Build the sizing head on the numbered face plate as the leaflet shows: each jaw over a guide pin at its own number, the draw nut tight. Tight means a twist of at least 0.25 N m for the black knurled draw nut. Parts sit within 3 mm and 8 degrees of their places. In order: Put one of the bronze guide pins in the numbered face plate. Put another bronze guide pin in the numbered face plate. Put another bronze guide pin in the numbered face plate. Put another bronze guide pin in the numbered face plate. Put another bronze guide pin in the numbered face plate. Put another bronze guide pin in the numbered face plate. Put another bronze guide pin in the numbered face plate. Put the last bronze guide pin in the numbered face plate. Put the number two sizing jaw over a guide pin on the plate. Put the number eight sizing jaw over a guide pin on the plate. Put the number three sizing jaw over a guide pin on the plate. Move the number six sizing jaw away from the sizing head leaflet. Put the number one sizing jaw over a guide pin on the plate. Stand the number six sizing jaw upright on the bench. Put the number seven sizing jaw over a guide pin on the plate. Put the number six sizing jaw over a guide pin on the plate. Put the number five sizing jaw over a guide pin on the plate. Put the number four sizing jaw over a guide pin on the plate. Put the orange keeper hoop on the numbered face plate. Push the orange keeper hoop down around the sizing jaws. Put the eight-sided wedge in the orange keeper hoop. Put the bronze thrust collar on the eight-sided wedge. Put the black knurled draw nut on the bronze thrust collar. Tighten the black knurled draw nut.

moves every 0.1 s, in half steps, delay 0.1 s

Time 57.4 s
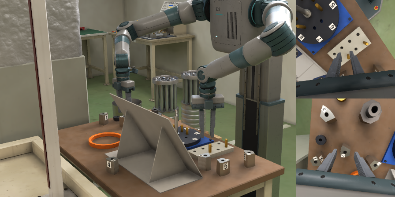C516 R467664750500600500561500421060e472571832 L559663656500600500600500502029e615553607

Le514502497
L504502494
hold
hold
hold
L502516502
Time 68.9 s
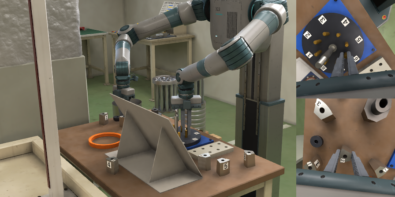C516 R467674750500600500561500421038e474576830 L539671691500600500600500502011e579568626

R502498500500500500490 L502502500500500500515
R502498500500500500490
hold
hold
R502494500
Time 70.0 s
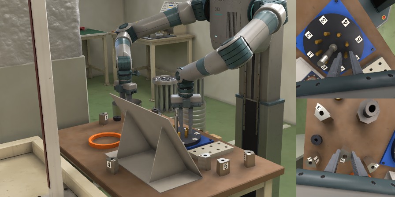C516 R473663746500600500564500423038e472572827 L539668691500600500600500502026e580565624

R592428421500484500500 L544452454500498500500e548456459
R598442417500484500500 L563460433
R602460413500484500500 L580470416
R605476410500484500500 L589478405500498500534
R607488410500482500500 L593486403
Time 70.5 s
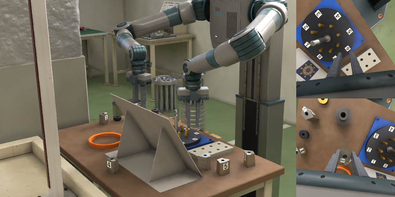C516 R491651729500600500572500430038e470571808 L549659679500600500600500503026e596557614

R607498410500482500500 L593492401500496500500e636472451
R604510414500482500500 L593496401e636468459
R598520419498484500500 L593496401
R584524431498486500500 L593498403500498498500
R567524448498488500500 L591500403
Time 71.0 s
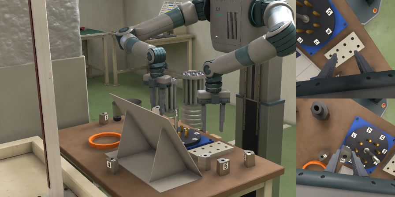C516 R512653711500600500580500440038e476577785 L568658659499600500600501505060e626552605

R542514470 L591504403
L591506403498496498500
R506498498 L589514407
L585522411
L572528424
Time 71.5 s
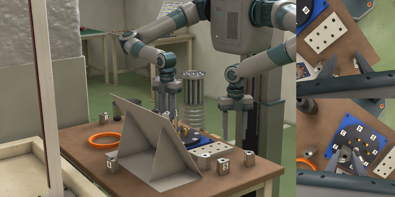C516 R519656706500600500582500443038e478579780 L587660638500600500600500507060e654549605

L557526441500498500500
L536518464
hold
L506502496498500500500
hold
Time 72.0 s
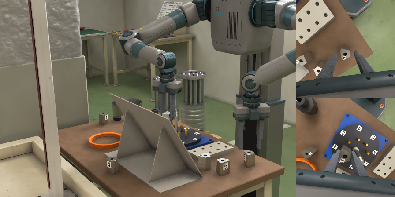C516 R519656706500600500582500443038e478579780 L596664628500600501600500508060e663549607

hold
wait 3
L500496504
hold
hold
R498506504 L500516504500502500500
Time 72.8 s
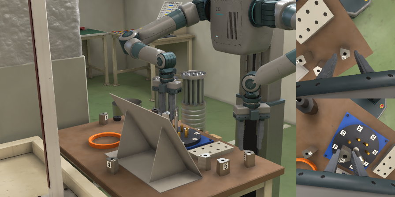C516 R519656706500600500582500443038e478579780 L596664629500600500600500508060e663549607

R498518502 L500536504
R498534502 L500550504
R500544502 L500550502
R500546504 L500534502
R500540504 L502518504
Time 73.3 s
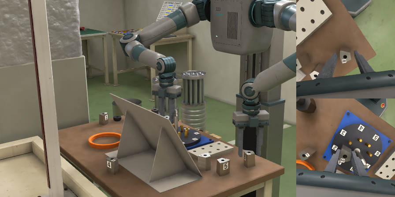C516 R518665705500600500582500443038e480583780 L595673629500600500600500507060e659553606

R500524504
R502510504
hold
L500498502500500500460
L500498502500500500460
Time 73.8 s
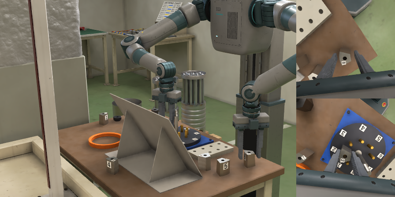C516 R519667706500600500582500443038e480584780 L596673629500600500600500507050e659553606

L500496502500500500460
L502496502500500500490
R500500502500500500510 L502496502500500500490
R500500502500500500507 L500496502498500500490
hold
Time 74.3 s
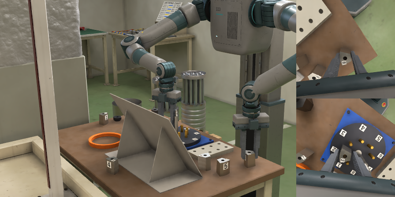C516 R518667705500600500582500443045e480584780 L596673629501600500600499507038e658553606

hold
L498494504
L494474508
R500494504 L485450515500496502500
R502472504 L466426530500488502500
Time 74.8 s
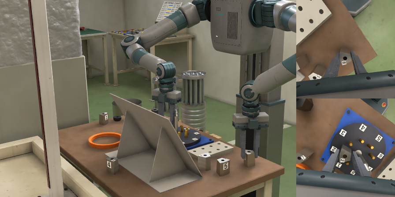C516 R518667705500600500582500443045e480584780 L595671629500600500600500507038e659553606

R500450506500502500500 L445410549500480500500
R499446510500506500500 L425408564500474500500
R493456518500514500500 L414412573500470500500
R486468531500526500500 L404426579500468500500e389490490
R480476541500536500500 L398442585500466500500e371494493
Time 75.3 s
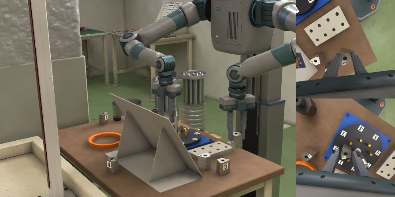C516 R517659708500600500578500438045e478580782 L580654641500600500597500525038e647550604

R477482551500544500500 L395460590500464500500e354502502
R475486555500546500500 L391476592500462500500e348512510
R473490558500548500500 L391486594500460502500e349518520
R473492558500548500500 L389492594500460502500e349524530
R475494555500550500500 L389494594500460502500e354524538
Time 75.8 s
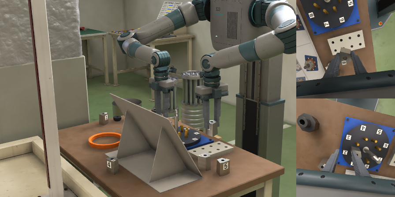C516 R511656719500600500551500414045e475581794 L555650660501600500585500552038e617552606

R475496555500550500500 L389496594500462502500e358526546
R475500557502550500500 L389498594500462502500e363526553
R473500558500548500500 L389502594500462502500e365528563
R473500556500548500500 L393510592500462502500e373530569
R473502558500550500500 L399520589500462502500
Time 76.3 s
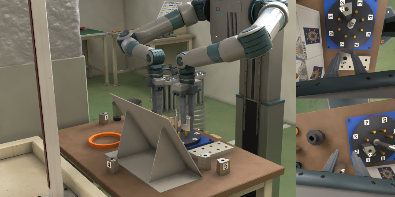C516 R506656730500600500518500402045e474582807 L532652679501600500568500573038e588558617

R475502557500550500500 L416526579500468502500
R475500555500550500515 L435524562500476502500
R475500555500548500500 L462516538500486502500
R475502553502548500500
R475500553502550502500
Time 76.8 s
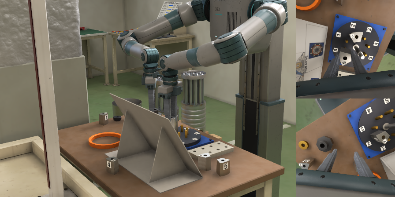C516 R500657740500600500487500401060e475582821 L522656689500600500557500582038e575564627

R475502553502550502500
R475502555500550502500
R475502555500548500500
R475502555500548500500
R475502555500550500500
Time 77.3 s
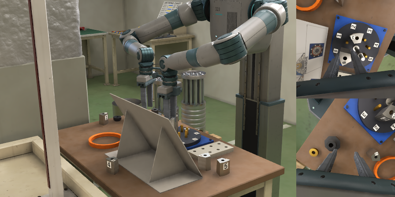C516 R494658752500600500450500413060e477582834 L521656689500600500557500582038e575564627

R475500553500550500500
R475500553500550500500
R475500553500548500500
R475500555500548500500
R475502555500548500500
